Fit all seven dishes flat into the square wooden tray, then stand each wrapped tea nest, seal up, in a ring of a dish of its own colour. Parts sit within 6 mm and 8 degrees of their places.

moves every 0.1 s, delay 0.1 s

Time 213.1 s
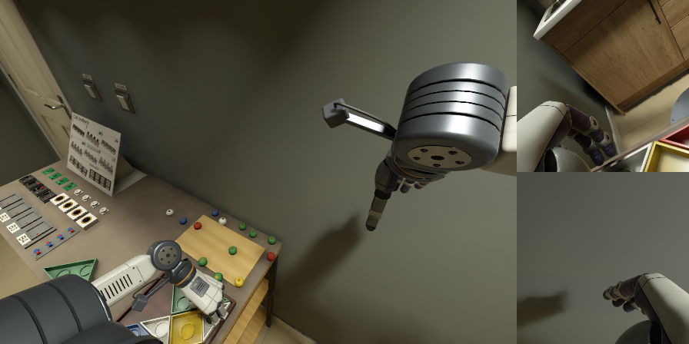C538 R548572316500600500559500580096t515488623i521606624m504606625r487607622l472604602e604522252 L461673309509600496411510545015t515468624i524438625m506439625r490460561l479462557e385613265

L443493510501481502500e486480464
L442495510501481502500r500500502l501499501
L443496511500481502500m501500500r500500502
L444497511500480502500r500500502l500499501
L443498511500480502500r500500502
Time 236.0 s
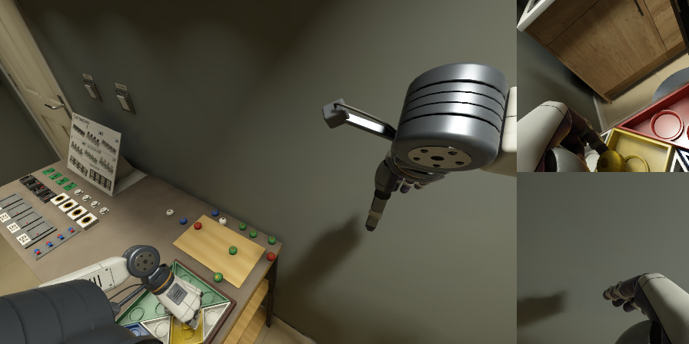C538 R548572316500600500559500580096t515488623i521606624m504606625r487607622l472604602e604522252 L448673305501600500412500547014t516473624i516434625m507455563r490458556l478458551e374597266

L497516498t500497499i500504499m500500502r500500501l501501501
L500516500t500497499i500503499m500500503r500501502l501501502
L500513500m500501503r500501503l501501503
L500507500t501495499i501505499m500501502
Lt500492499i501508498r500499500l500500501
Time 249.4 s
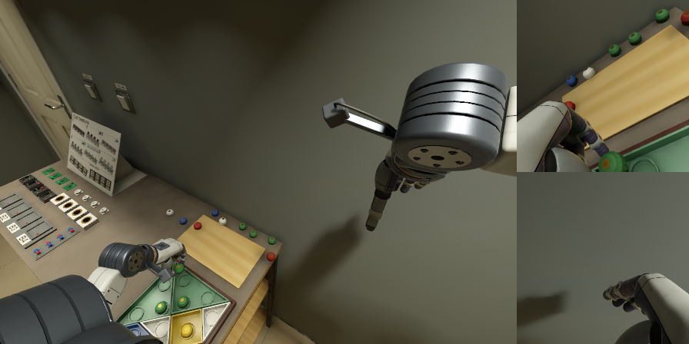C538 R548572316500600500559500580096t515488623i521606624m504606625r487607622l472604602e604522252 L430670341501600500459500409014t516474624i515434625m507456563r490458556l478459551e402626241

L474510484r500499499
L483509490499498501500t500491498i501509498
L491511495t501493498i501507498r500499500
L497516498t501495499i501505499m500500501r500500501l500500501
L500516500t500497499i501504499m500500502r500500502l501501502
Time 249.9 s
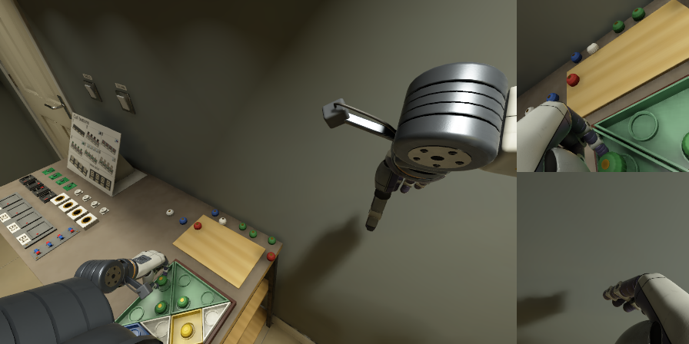C538 R548572316500600500559500580096t515488623i521606624m504606625r487607622l472604602e604522252 L420675335500600500462500408015t515474624i515434625m507455563r490457556l478458551e400621233

L501513500t500493498i501506498m500501503
L501507500t500490497i501510497m500500501
Lt501486496i502514496r500500499l500500499
Lt502479494i504521493
Lt502472490i505528489m500500499l500499499
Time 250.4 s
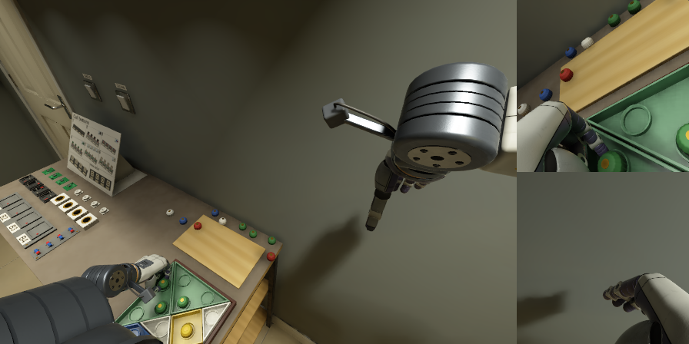C538 R548572316500600500559500580096t515488623i521606624m504606625r487607622l472604602e604522252 L420680335500600500462500408014t515473624i515434625m507455565r490458557l478459552e401622233

hold
L500501500t501486496i501515495
Lt500501500i499500500m500500501l500501500
Lt501503500i500498500
L500498500t501504500i501497500
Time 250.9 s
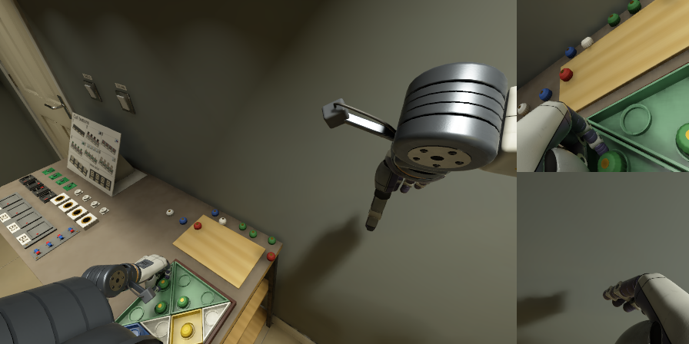C538 R548572316500600500559500580096t515488623i521606624m504606625r487607622l472604602e604522252 L420680335500600500462500408015t515474624i515432625m507455564r490458557l478459551e401622233

L500491500i500498500
L499482500
L498480507i500498500m500501504r500502503l501501502
L495484519500499499500t500501500i500498500m500500506r500502506l501501505
L492488534500498499500t500502501m500500506r500501506
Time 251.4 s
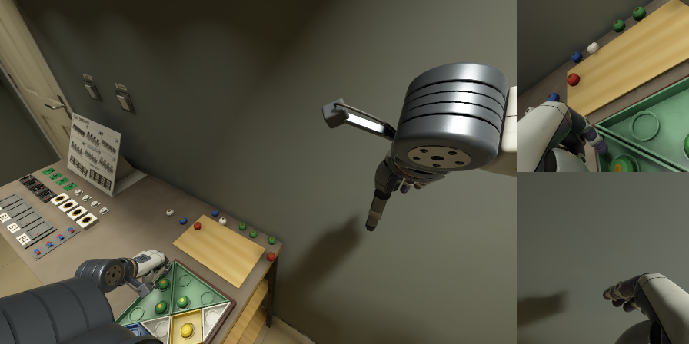C538 R548572316500600500559500580096t515488623i521606624m504606625r487607622l472604602e604522252 L420674336500600500462500408019t516477624i516429625m507456567r490459558l478460553e399621233

L489490545500497500500m500500505r500501503
L487492552500496500500r500500502l500500502
L487494554500496500500r500500502
L487496554500496500500m500500501r500500502l500500502
L487497553501496501500r500500502l500500502e502502550
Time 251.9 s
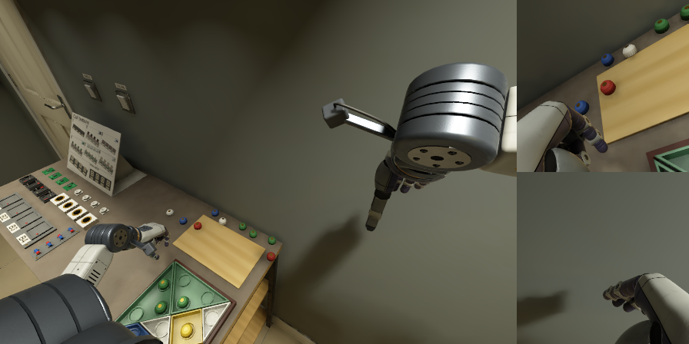C538 R548572316500600500559500580096t515488623i521606624m504606625r487607622l472604602e604522252 L414670360501600499467500406022t515479625i516428625m507456573r490460564l478460557e396623254

L486498553501496501500e505500550
L487500553501496500500
L487502554500496500500
L487504553500496501500
L486507554501496501500
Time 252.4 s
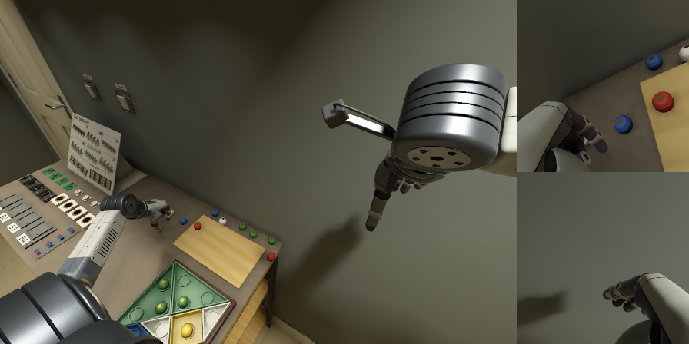C538 R548572316500600500559500580096t515488623i521606624m504606625r487607622l472604602e604522252 L408670387501600499474499404022t515479625i516428625m507456574r490460566l478460559e398622280

L487513554501496500500
L488516549501497500500
L491517539501497501500
L494514526
L498508512
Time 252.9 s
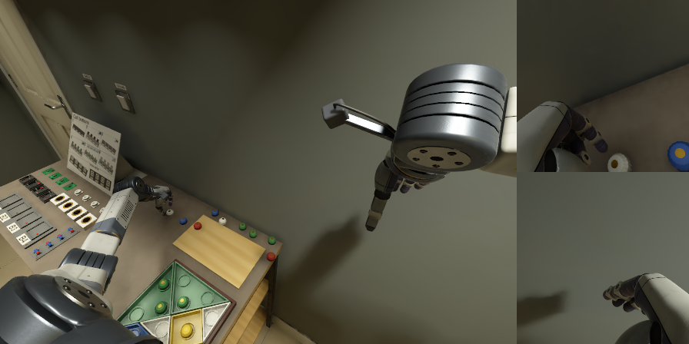C538 R548572316500600500559500580096t515488623i521606624m504606625r487607622l472604602e604522252 L402676410501600499479500402022t515479625i516428625m507456574r490460566l478460559e407615306

hold
hold
hold
L502505499t499502500i499497500
L504509499
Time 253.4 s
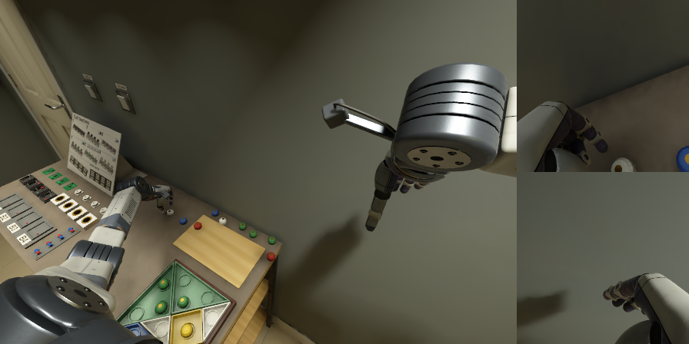C538 R548572316500600500559500580096t515488623i521606624m504606625r487607622l472604602e604522252 L402677412500600500480500402022t515479625i516428625m507456574r490460566l478460559e410613311

L503513499
L501514500t500501500
L500512500
L500509500
L500505500
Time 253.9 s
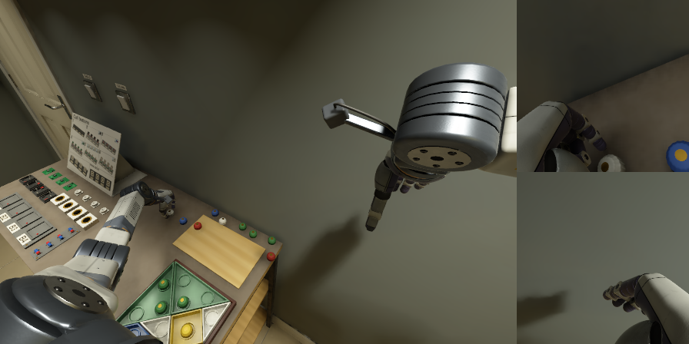C538 R548572316500600500559500580096t515488623i521606624m504606625r487607622l472604602e604522252 L402683412500600500480500402025t515481625i515425625m507456574r490460566l478460559e412614312

hold
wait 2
L500500500t500494500i500505500
L500501500
L500502500t500494500i500505500
Lt500496500i500505500
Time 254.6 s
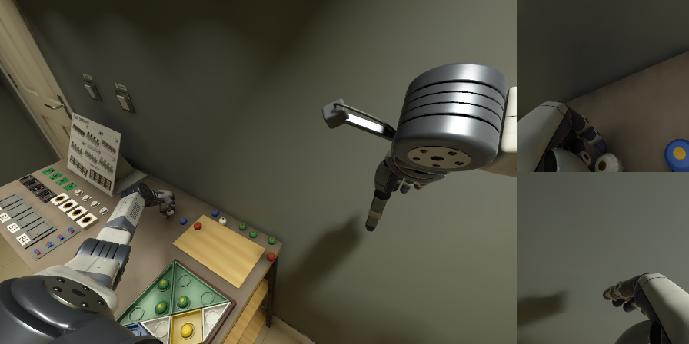C538 R548572316500600500559500580096t515488623i521606624m504606625r487607622l472604602e604522252 L402684412500600500480500402019t515477625i515429625m507456574r490460566l478460559e412614312

L500501500t501494499i501505499
Lt502481494i503518495m500500498r500500498l501500498
L500497500t503469488i505529489m500500497r500500497
L500492500t503470488i505530488m500500497r500500497l501500497
L500482500t503472489m500500497r500500497
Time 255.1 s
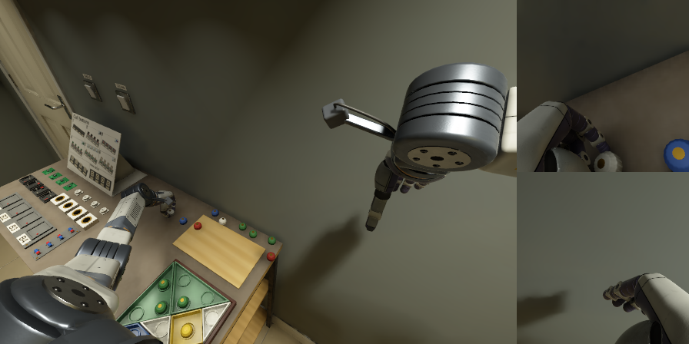C538 R548572316500600500559500580096t515488623i521606624m504606625r487607622l472604602e604522252 L403684412500600500480500402011t515470624i519433625m507456572r490460564l479460557e413614312

L500475498500501500500m500500497r500500497l500500498
L503477487500506500500t503476491i504525491m500500497r500500497l500500498
L506483474499513500500t502481494i503520494m500500497r500500497l500499498
L510487460499520500500t502486496i503515496m500500497r500499497l500499498
L511487453500525499500t501490497i502512497m500500497l500499498
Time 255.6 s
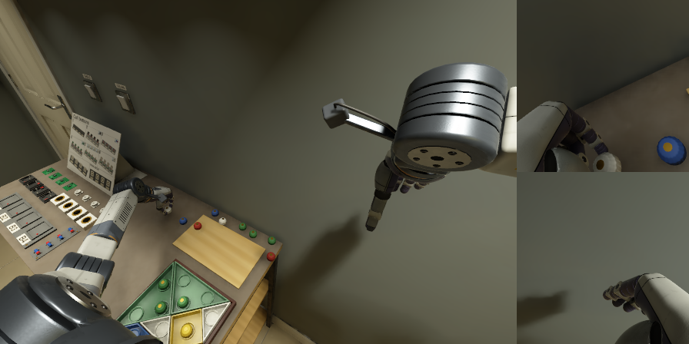C538 R548572316500600500559500580096t515488623i521606624m504606625r487607622l472604602e604522252 L404674405499600500468500405012t515471624i515432625m507456567r490460559l479460554e406616304

L512489448500528499500t501493498i502509498m500500497r500499498l500499498
L513491446500528499500i501508498l500499498
L514495446499528499500t501488497i502512497m500499498r499499499
L514497446499528499500t501481494i502519494m500499499
L513498447499528499500t502478493i503522493r499498499
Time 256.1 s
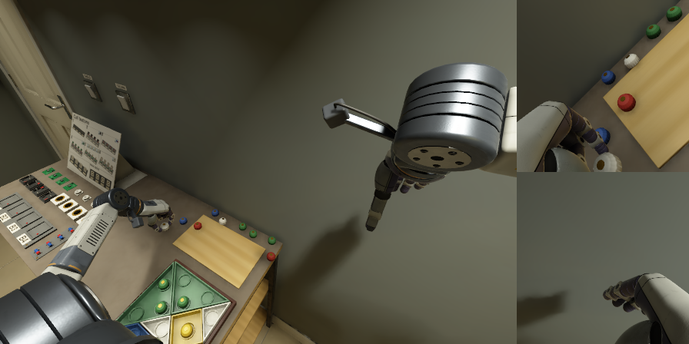C538 R548572316500600500559500580096t515488623i521606624m504606625r487607622l472604602e604522252 L410670379500600500429500430013t516472624i515432625m507455563r490458557l478458551e394617285

L513499447499528499500
L513500447499528499500
L513501447500528499500t502480494i504520494
L513501447500528500500t501481494i503519494
L513501446499528500500t501482495i502517495
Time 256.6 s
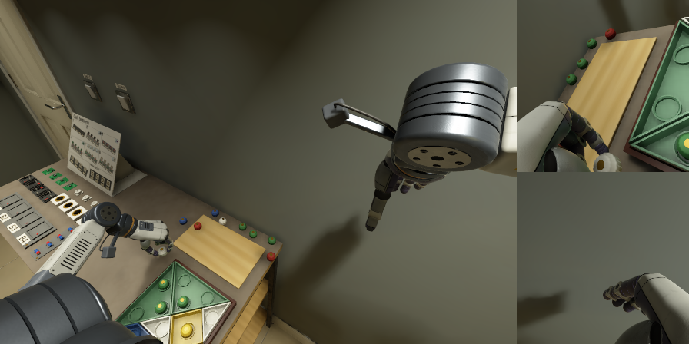C538 R548572316500600500559500580096t515488623i521606624m504606625r487607622l472604602e604522252 L417669353500600501404500470013t515472624i516433625m507455563r490457556l478458551e388615270

L513502447499528499500t502483495
L513503447499528499500t502484496i503516496
L513504447499528499500t501485496i502515496
L513505447499528500500t501486496i502514496
L513507447499527500500t501487497i502513497
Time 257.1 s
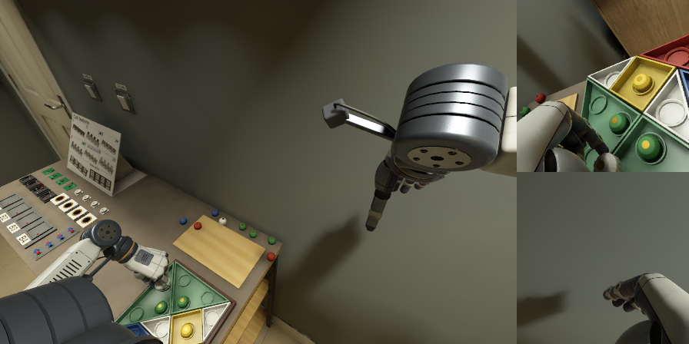C538 R548572316500600500559500580096t515488623i521606624m504606625r487607622l472604602e604522252 L423670326500600500402500518013t515472624i515433625m507455563r490457556l478458551e384611257

L513508448500526500500t501489497i502511497e497493480
L511508456499523499500t501490497i502510497
L508506467499517499500t500491498
L504504482499510500500t501489497i501511497
Lt502483495i502516495
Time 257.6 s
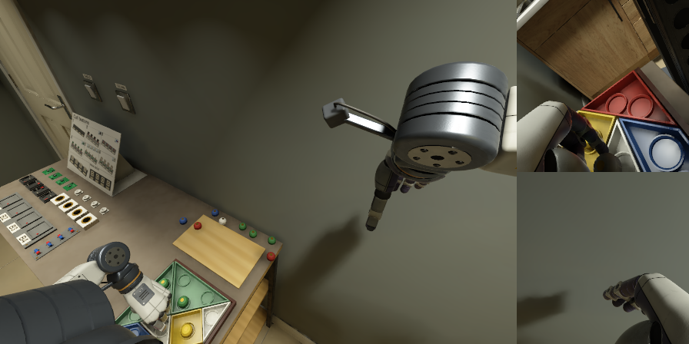C538 R548572316500600500559500580096t515488623i521606624m504606625r487607622l472604602e604522252 L428673304500600500416500554014t515473624i516433625m507455563r490457556l478458551e381607248

L500500500t502476492i503523492
hold
hold
L500509500t502478493i504521493
L500517501t502479494i503520494
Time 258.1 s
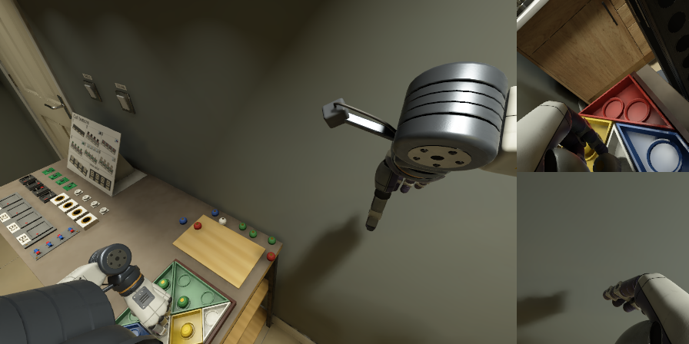C538 R548572316500600500559500580096t515488623i521606624m504606625r487607622l472604602e604522252 L428674304500600500417500555013t515472624i515433625m507455563r490457556l478458551e381607248

L500518500t502481494i503519494
L500512501t502482495i503518495
L500506500t501485496i502516496
Lt501487496i502514496
Lt501491498i501509498
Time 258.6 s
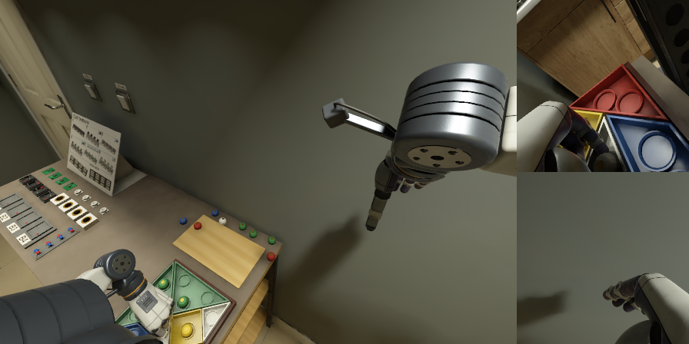C538 R548572316500600500559500580096t515488623i521606624m504606625r487607622l472604602e604522252 L428680304500600500417500555013t515472624i515433625m507455563r490457556l478458551e382609249

Lt500495499i501505499m500500499r500499499
Lt500494499i501506499m500500501r500500501l500500501
Lt500496499i500503499m500500501r500500501
L499501499t500499500i500501500m500500501r500501500l501500500
Lt500502500i500498500r500500499l500500499
L499501498t500504500i500497500m500500499
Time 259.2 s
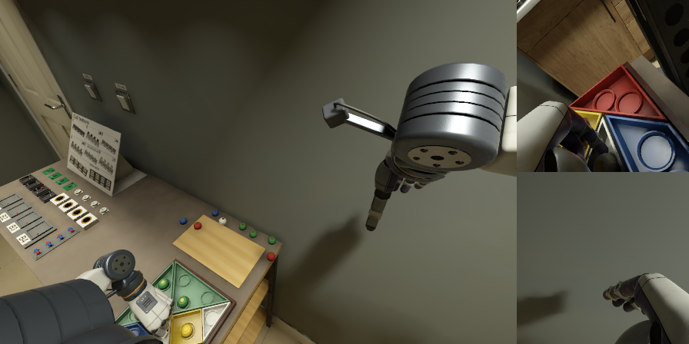C538 R548572316500600500559500580096t515488623i521606624m504606625r487607622l472604602e604522252 L428680303500600500417500555015t515473624i515432625m507455563r490457556l478458551e382609249

L499500498
L498499498t500502500i500498500
L499493499
L500482499t500501500i500501500m500501502r500501502l501500501
L506478504500498500500i500501500m500501506r500503503l501502503
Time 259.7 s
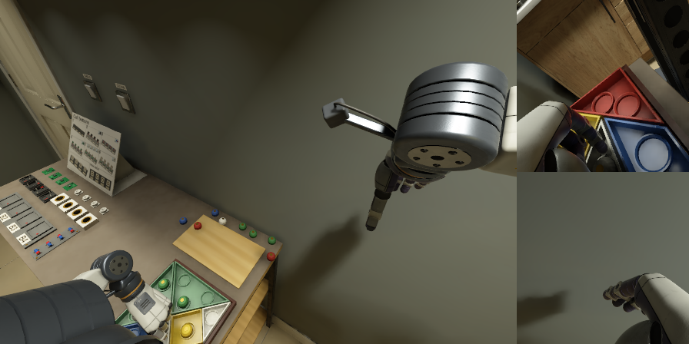C538 R548572316500600500559500580096t515488623i521606624m504606625r487607622l472604602e604522252 L427678303500600500417500555019t515476624i515429625m507455562r490457556l478458551e382608248

L515483511500495500500i500500501m499500507r500502506l501502506
L526490520500491500500t500501500i500499500m499500506r500501504l500501503
L536492527500488500500m500500502r500500503l500500502
L541492531500487499500m500500502r500500502l500500502
L543493532500486499500m500500502r500500502e519523524
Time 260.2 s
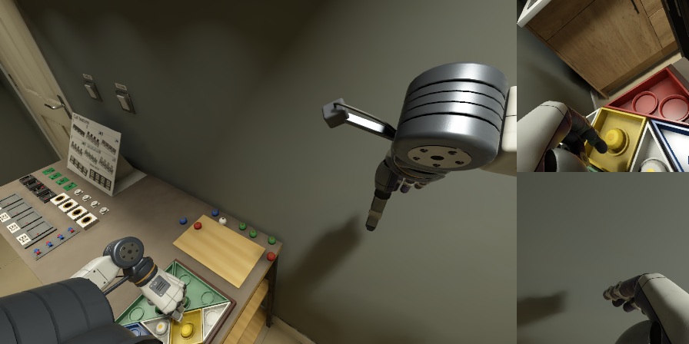C538 R548572316500600500559500580096t515488623i521606624m504606625r487607622l472604602e604522252 L439671311500600500410500544020t515477624i515429625m506456570r490460562l478460556e383611252

L543494532500486500500r500500502e522524525
L544496531500486500500m500500502r500500502l501500502
L543498531501486500500m500500502r500500502
L542499532501486499500m500500502r500500502
L542499532501486499500l500501501
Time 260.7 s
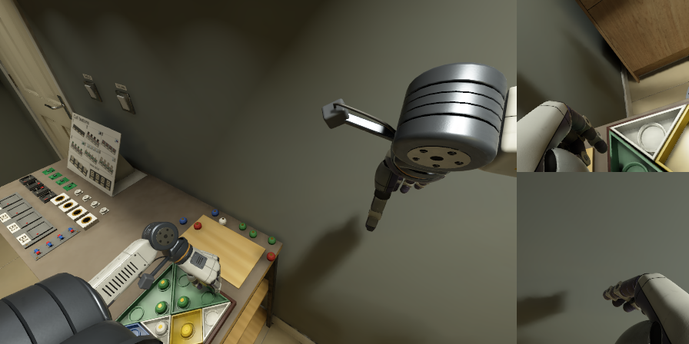C538 R548572316500600500559500580096t515488623i521606624m504606625r487607622l472604602e604522252 L461669327500600500402500520020t515477624i515428625m506456573r490460565l479460559e394622266

L543499532500486500500e533520523
L543500531500486500500
L544501531500486500500
L542504531501486500500
L543506532501486500500
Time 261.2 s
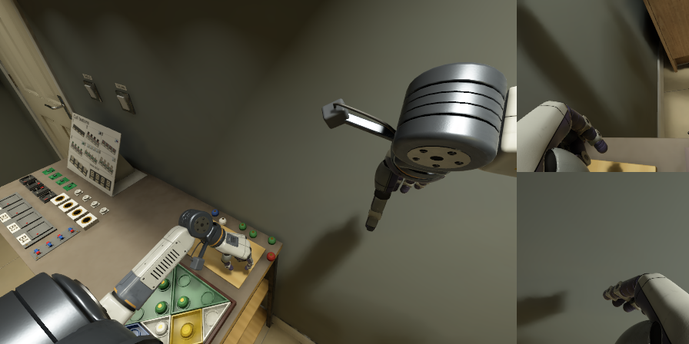C538 R548572316500600500559500580096t515488623i521606624m504606625r487607622l472604602e604522252 L482669343500600499400500496020t515477624i515428625m506457574r490460566l478461560e411631278

L542509532501486499500e542512517
L543512531501486499500e545510515
L539515528501487500500
L531515523501489500500
L520512515501493500500
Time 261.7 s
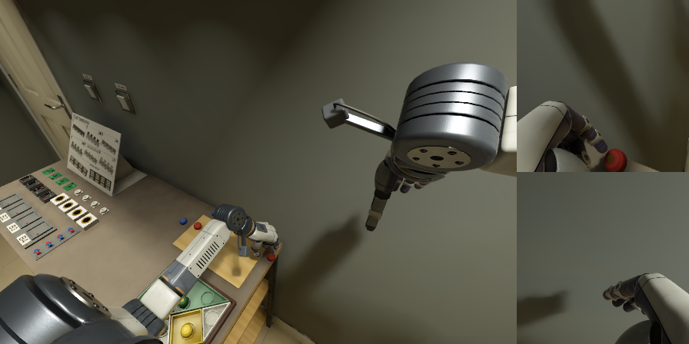C538 R548572316500600500559500580096t515488623i521606624m504606625r487607622l472604602e604522252 L503675358500600499404500473020t515478624i515428625m506456574r490460566l478461560e432636288

hold
L501502501
hold
hold
L500500500
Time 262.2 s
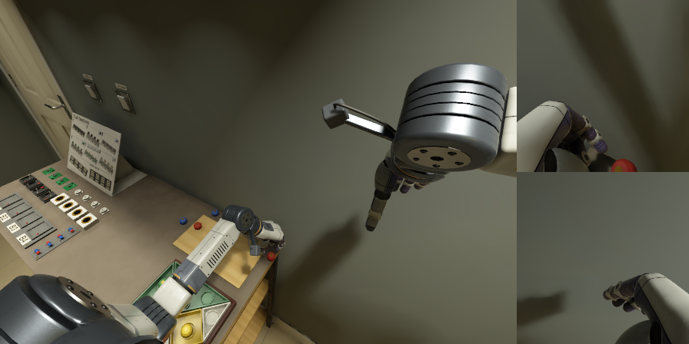C538 R548572316500600500559500580096t515488623i521606624m504606625r487607622l472604602e604522252 L507677361500600500405500469020t515478624i515428625m506456574r490460566l478461560e437636289

hold
L500505500t500504500i500497500
L499513500
L499517499
L500515500
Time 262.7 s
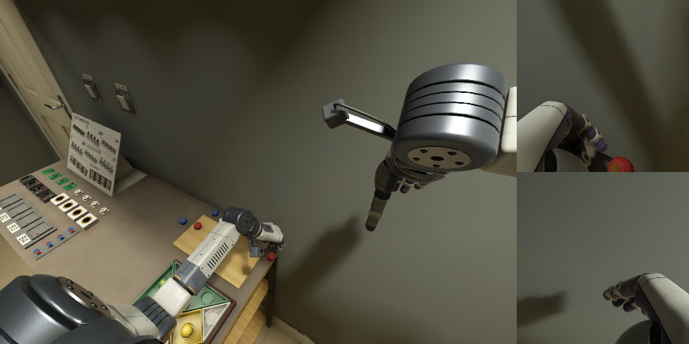C538 R548572316500600500559500580096t515488623i521606624m504606625r487607622l472604602e604522252 L507681361500600500405500469025t515481624i515426625m506456574r490460566l478461560e437636289

L500510500
L500504500500499500500
hold
hold
L500500500
Lt500494500i500505500
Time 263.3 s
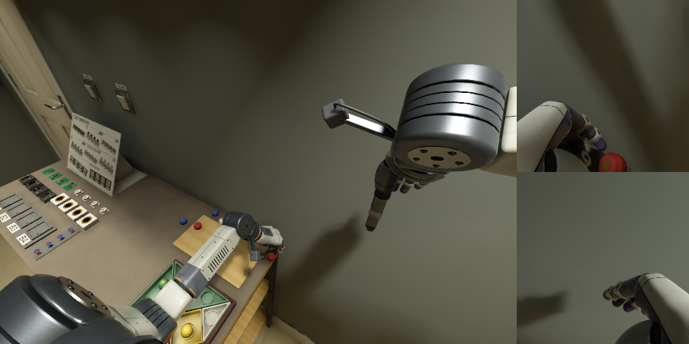C538 R548572316500600500559500580096t515488623i521606624m504606625r487607622l472604602e604522252 L507684361500600500405500468026t515481624i515425625m506456574r490460566l478461560e438637288

L500501500
L500502500i500505500
L500502500t500496500i500505500
Lt501490498i501510498m500500499r500500499l501500499
L500497500t500498500i500503500m500500501r501500500l501500500
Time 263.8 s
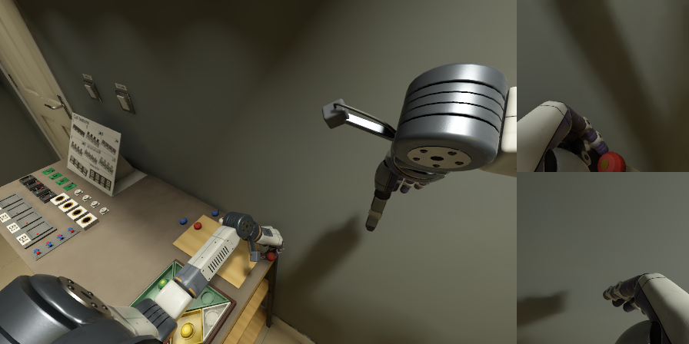C538 R548572316500600500559500580096t515488623i521606624m504606625r487607622l472604602e604522252 L507684360500600500405500468016t515475624i515432626m506456574r490460566l478461560e438637288

L500492500t501487496i502514496m500500499r500500499l500499499
L500483500t502472490i504528489m500500497r500500497l500500498
L499475499t503467487i505533486l501500497
L492476491500499500500t503471489i505529488m500500497r500500497l501499497
L483481479500497500500t503473490i505527489m500500497r500500497l501499497e484504480
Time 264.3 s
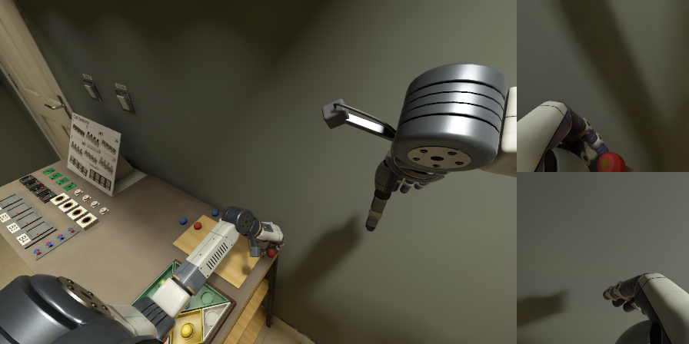C538 R548572316500600500559500580096t515488623i521606624m504606625r487607622l472604602e604522252 L507677360500600500405500468012t515472624i516434625m506456571r490460563l479461557e437636289

L473486467499495500500t503477492i502524491m500500497r500500497
L468486460500494500500t504480494i498522492m500500497r500500497l500500498
L464489457500493500500t506482495i499520494m500500497r500500497l500500498
L464492456500493500500t505484496i500517495m500500497l500500498e469496450
L465496457499493500500t503488497i501513497m500500497r500499498l500499498e473493448
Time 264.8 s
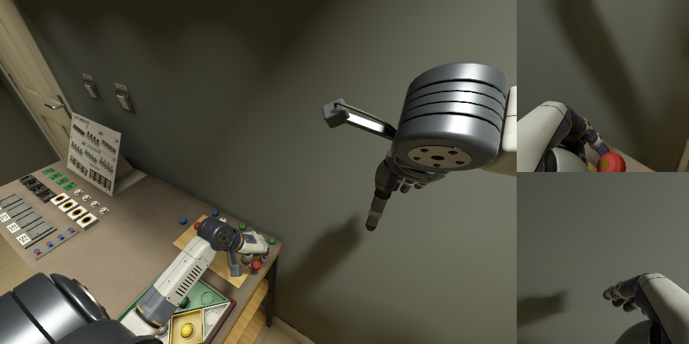C538 R548572316500600500559500580096t515488623i521606624m504606625r487607622l472604602e604522252 L492670343500600501409501459013t516473624i516434625m506456566r490460559l479460553e424637273

L466498457499493500500t501491498i501509498e475489446
L465499457499493501500t500493498i501506498m500499498e475485445
L465500457499493501500t500495499i501505499m500499500r499498500l500499500e477481443
L464500456500494500500t500496499i501504499m500500502r499499501l500500501e479475441
L465501457500494500500t500492498i501509498m500500503l500500502
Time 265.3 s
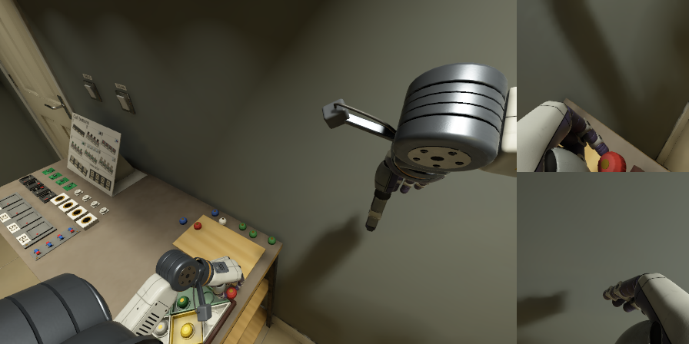C538 R548572316500600500559500580096t515488623i521606624m504606625r487607622l472604602e604522252 L474669321500600500415500448015t516474624i515433625m506455563r490458557l478459552e410631245

L465502457500493500500t501486497i502515496m500500501l500500501
L465504457500493501500t501482495i503518494r500499499e474453449
L464505457500493500500t501482495i503519494m500499498l500500499e475447453
L465506457499493500500t501483496i502517495r500499498l500500498e482446456
L468507461499494500500t501483495e493452461
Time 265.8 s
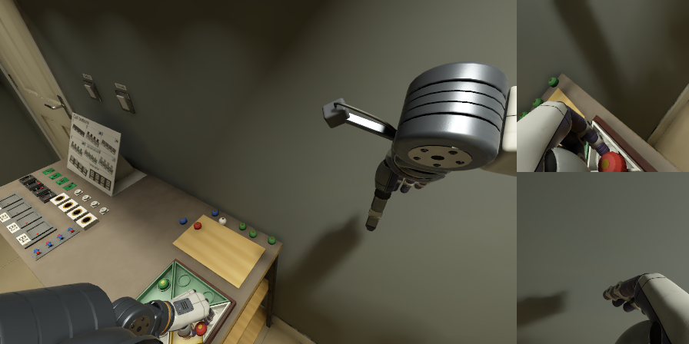C538 R548572316500600500559500580096t515488623i521606624m504606625r487607622l472604602e604522252 L456670299500600500421501438014t516473624i516434625m506455564r490457557l478459552e399610217

L473508466500495500500m500500499e503461465
L480508474500496500500t500486496i502514496e519478468
L487507483500497500500t500488497i502513497e529494473
L493511491t500489497i502511497e523504485
L497515498t500490497
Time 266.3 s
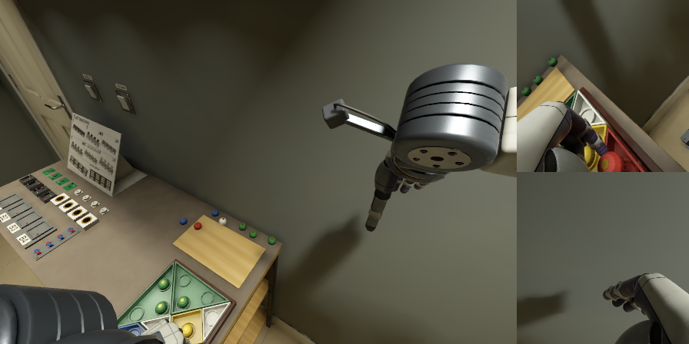C538 R548572316500600500559500580096t515488623i521606624m504606625r487607622l472604602e604522252 L445674286501600500426501432014t516473624i515433625m507455563r490457556l478459551e403595200

L500516501t500491498i501510497
L500513501t500490498
L500507500500500501500t501485496i502514496
Lt502481495i503518495
hold
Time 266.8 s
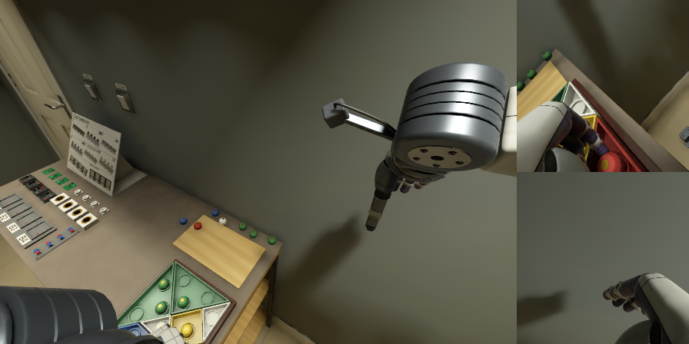C538 R548572316500600500559500580096t515488623i521606624m504606625r487607622l472604602e604522252 L445680285500600500426500433014t515473624i515434625m506455563r490457556l478459551e406598199

hold
Lt501484496i502516495
L500501500t501492498i501508498
Lt501500500i500501500
L501501499t500502500i500498500
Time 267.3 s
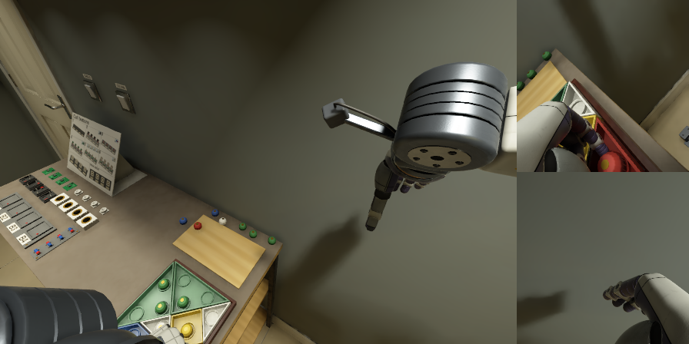C538 R548572316500600500559500580096t515488623i521606624m504606625r487607622l472604602e604522252 L445680285500600500426500433015t515474624i515433625m506455563r490457556l478459551e406598199

Lt500504500i500496500
L501500499i500496500
L501499499m500500501
L501493499m500501505r500500503l501502503
L500483499t500501500i500499500m500502507r500501504l501502505
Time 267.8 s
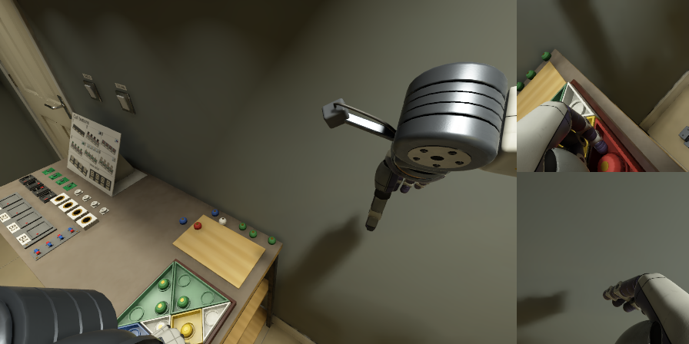C538 R548572316500600500559500580096t515488623i521606624m504606625r487607622l472604602e604522252 L445680285500600500426500433021t515478624i515429626m506455564r490457556l478459551e406598199

L498479507500499500500m500501508r500504505
L495484520500497500500m500500506r500502505
L492490535500495500500r500499504l500500502
L489492548500493500500m500500502r500499503
L487493556500491500500r500500502l500500502e496538537
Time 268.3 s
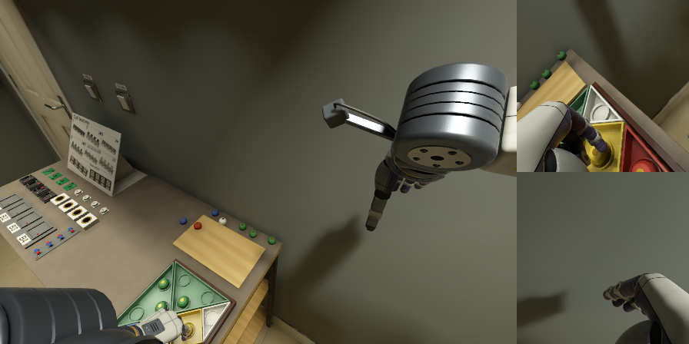C538 R548572316500600500559500580096t515488623i521606624m504606625r487607622l472604602e604522252 L443672295500600500430500429021t515478624i515428626m507456573r490459564l478461557e405600202

L486494557500491500500e497538541
L486495557500491500500r500501501l501500502e491531546
L486496556500491500500e488525549
L486497557500491500500e489522550
L487498557500491500500e490518550
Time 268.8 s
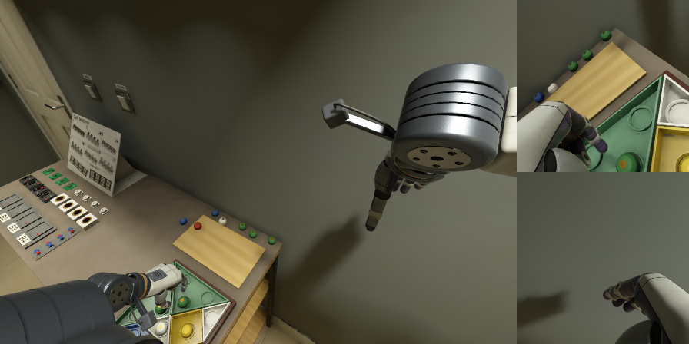C538 R548572316500600500559500580096t515488623i521606624m504606625r487607622l472604602e604522252 L436669323500600500442500419021t515478624i515428626m507457574r490460566l479461559e401617224

L487499556501491501500
L486500557501491501500
L487500556500492500500
L487500557500492500500
L487502556500491500500
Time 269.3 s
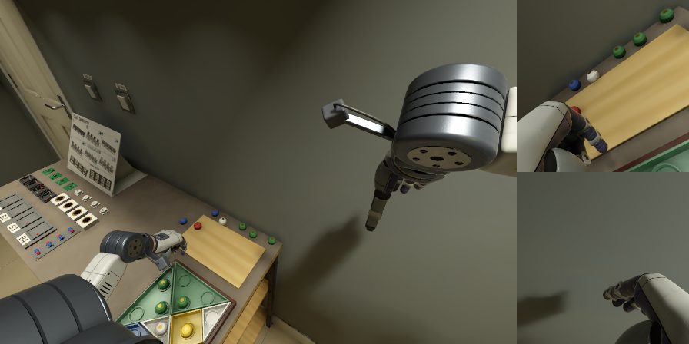C538 R548572316500600500559500580096t515488623i521606624m504606625r487607622l472604602e604522252 L430669352501600499454500411021t515478624i515428626m507457574r490460566l479461559e399625249

L486503556501491501500
L486504556501491501500
L487506556501491500500
L487509557501491500500
L487513556501491501500
